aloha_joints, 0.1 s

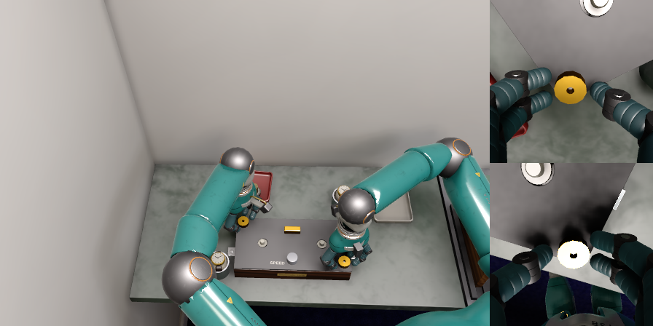R joints 124 46 -61 119 104 -101 -161, 376 -16 870, -1 0 -100, -10 -99 0, 32, tips 0 -25 146, 12 24 146, -12 24 147. L joints 151 57 -115 84 -58 77 164, 586 146 871, 0 0 -100, -47 88 0, 33, tips 0 25 145, 12 -25 146, -12 -24 147. Torso joints 292. Base. Camera -27 391 1963, 56 -24 -79, -45 -89 -4
[2.639, 0.996, -2.000, 1.459, -1.005, 1.345, 2.870, 0.26, 0.000, 0.025, 0.145, 0.012, -0.025, 0.146, -0.012, -0.024, 0.147, 2.170, 0.795, -1.063, 2.077, 1.823, -1.759, -2.806, 0.26, 0.000, -0.025, 0.146, 0.012, 0.024, 0.146, -0.012, 0.024, 0.147, 0.292, 0.000, 0.000, 0.000]

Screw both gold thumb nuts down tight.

[2.639, 0.996, -2.000, 1.460, -1.005, 1.345, 2.867, 0.20, 0.000, 0.021, 0.145, 0.012, -0.021, 0.146, -0.012, -0.020, 0.147, 2.170, 0.795, -1.063, 2.077, 1.823, -1.759, -2.804, 0.19, 0.000, -0.021, 0.146, 0.012, 0.021, 0.147, -0.012, 0.019, 0.147, 0.292, 0.000, 0.000, 0.000]
